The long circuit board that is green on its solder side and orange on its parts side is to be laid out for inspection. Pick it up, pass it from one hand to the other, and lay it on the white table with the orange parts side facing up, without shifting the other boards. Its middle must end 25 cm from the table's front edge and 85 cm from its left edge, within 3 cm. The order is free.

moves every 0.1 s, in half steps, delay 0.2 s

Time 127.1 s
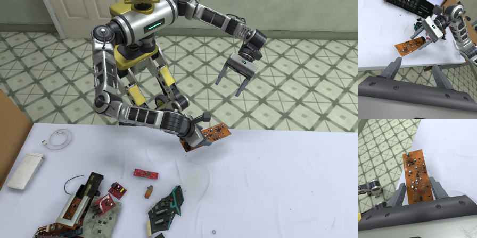C553 R524681365555579528545500411061e434659386 L545656401450556434413471541079e570654503

R476476503501468499500 L477522475485520484500
R479482503501472499500 L476524473485520484500
R483484502501476499500 L476524473487518485500
R484488501501480499500 L480520478491512490500
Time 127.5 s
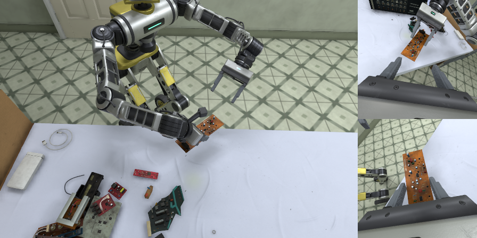C553 R518675366547578542566500425061e438653385 L540660396448556435418488556079e567656499

R489492502501486499500 L485514484493508493500
R494496503501492499500 L491510490496506496500
R497498500500496500500 L497506494497502497500
hold
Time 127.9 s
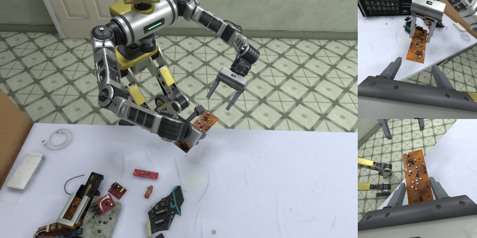C553 R515673366542577549576500435061e440650386 L536665391446555437423499564079e564658494

L500498500
hold
hold
L488512487
L479524474
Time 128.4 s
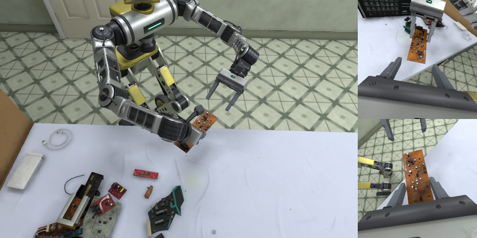C553 R515672366541577549577500436061e441650386 L536665391446555436424500565079e564658494

L474528469
L476524473
L480520478
L487516482
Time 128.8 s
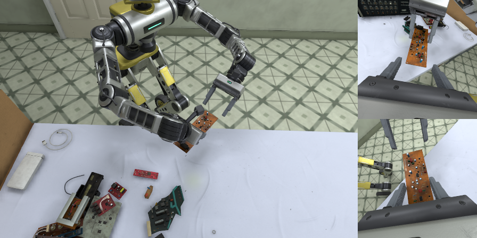C553 R515672366541577549576500436061e441650386 L532669386446555436424500565079e561659490

L492510491
hold
hold
L500498500500500500460
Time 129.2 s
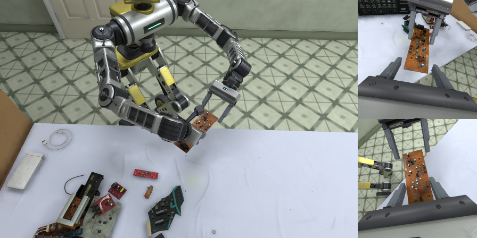C553 R515672366541577549576500436061e441650386 L529673382446555436424500565079e558660487

L500498500500500500460
L500500500500500500460
L500500500500500500490
L500500500500500500490
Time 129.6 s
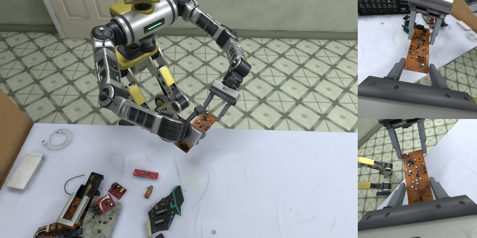C553 R515672366541577549577500436061e441650386 L529672382446555436424500564061e558660487

L500500500500500500490
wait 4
R500500500500500500524
hold
hold
hold
R495490494
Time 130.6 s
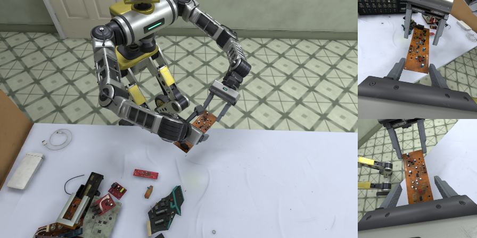C553 R515672366541577549577500436085e441650386 L529673382446555436424500564061e558660487

R484472482
R463458474500506500500 L500498494500496500500
R442456475500516500500 L503498486501490499500
R427464483500526500500 L507498478501484499500
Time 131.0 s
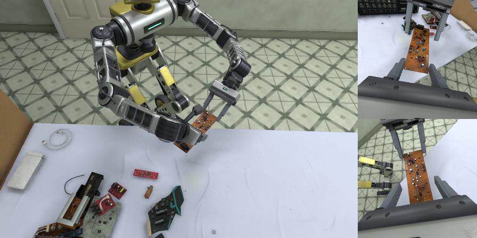C553 R513668364541577549576500435085e441648385 L529673382447555436423500564061e558660487

R421478494501532499500 L508500471503480500500
R419488501501534499500 L510504466504478499500
R425494504501532501500 L512504462503474497500
R436496507501528501500 L513508458501470499500
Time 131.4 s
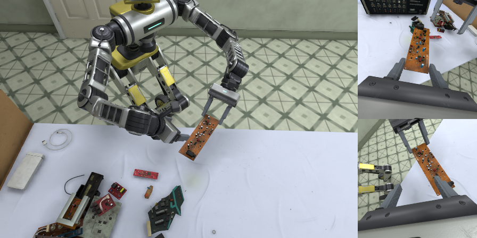C553 R496662361551577539561500421085e423649383 L531673377456557431416499554061e557659485

R449498506500524500500 L516512453501466499500
R466500504500516500500 L515518451501466499500
R486500502 L515520451499466499500
L516524450499464499500
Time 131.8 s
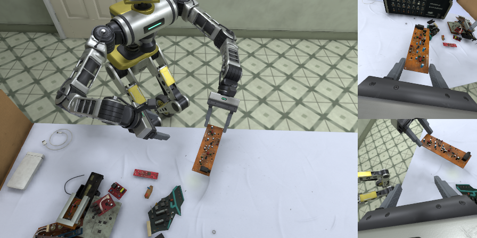C553 R483661362558577527543500410085e402652386 L534675367474560424405499532061e554656480

L515530451497464500500
L513534455497466500500
R500500500 L515540460497470500500
L513544464496474498500
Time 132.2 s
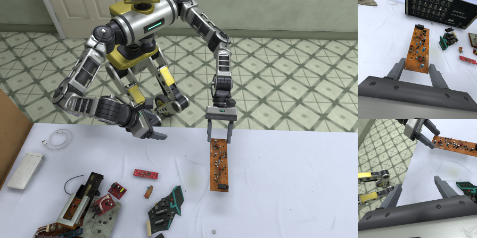C553 R482661362558577527542500409085e400652387 L537681356495559419400500506061e546654473

L511550471496478498500
L508550479497484500500
L505546487497490500500
L502538493497494500500
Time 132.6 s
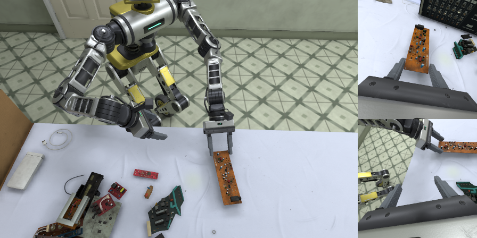C553 R482661362558577527542500409085e400652387 L540691349510557418401500488061e534655466

L500530497
L500520500
hold
hold
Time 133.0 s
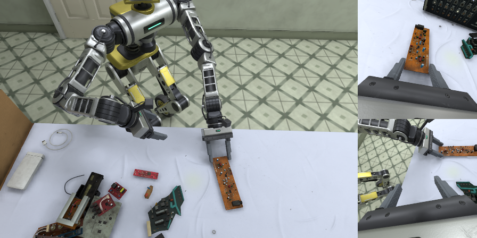C553 R482661362558577527542500409085e400652387 L540698347513556418401500484061e526657464

L500502500501500501524
hold
hold
hold
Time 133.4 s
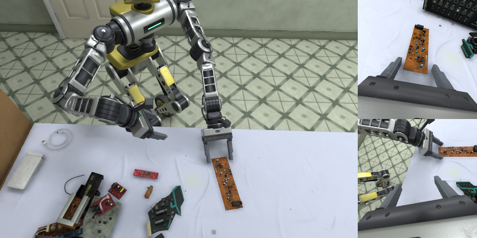C553 R482661362558577527542500409085e400652387 L540699347513556418401500484085e525657463

L503500503
L501490513
L496478525
L493460539
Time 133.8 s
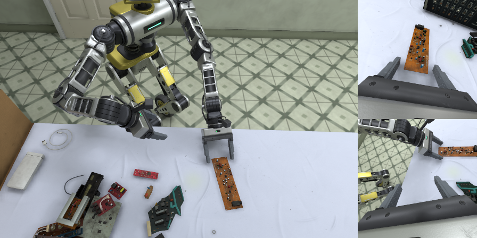C553 R482661362558577527542500409085e400652387 L540698348513556418401500484085e526657464

L491442546
L492430548
L492428542
L494438532
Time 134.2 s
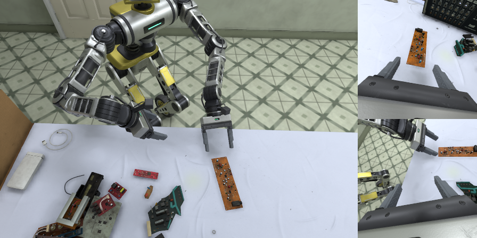C553 R482661362558577527542500409085e400652387 L539688357513556418401500484085e542658472

L496448522
L497470514
L498488504
hold
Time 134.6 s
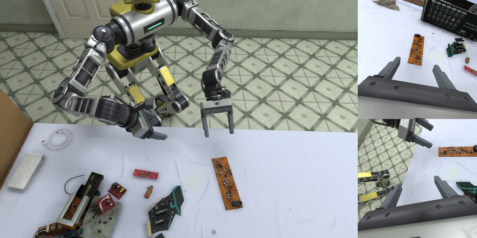C553 R482661362558577527542500409085e400652387 L538676363513556418401500484085e551654477

hold
hold
hold
hold
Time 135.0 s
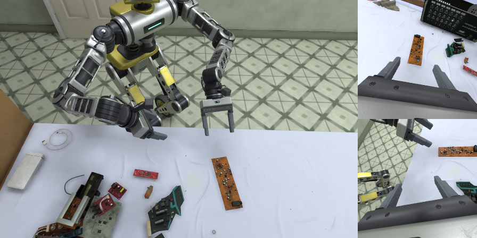C553 R482661362558577527542500409085e400652387 L538675364513556418401500484085e551654477

hold
hold
hold
hold
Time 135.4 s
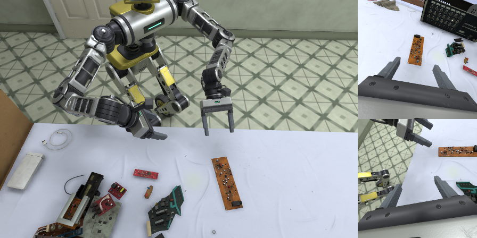C553 R482661362558577527542500409085e400652387 L538675364513556418401500484085e551654477

hold
hold
hold
hold
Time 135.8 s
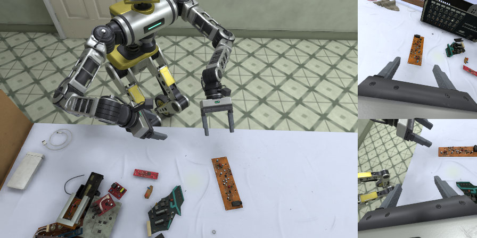C553 R482661362558577527542500409085e400652387 L538675364513556418401500484085e551654477

done
